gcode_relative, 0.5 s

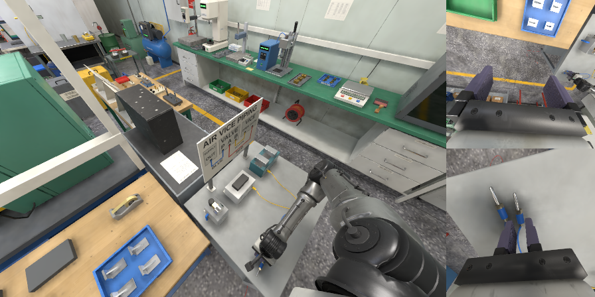R 135 -221 889, 0 15 -99, 100 -2 0, 20. L 404 331 1397, 0 0 -100, 0 -100 0, 94. Base. Camera 213 -56 1716, 44 -47 -77, -73 -69 0

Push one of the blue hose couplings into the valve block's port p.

T1 G91 G1 X0.9 Y-0.9 Z-21.2 A0.0 B0.0 C0.5 S20.7
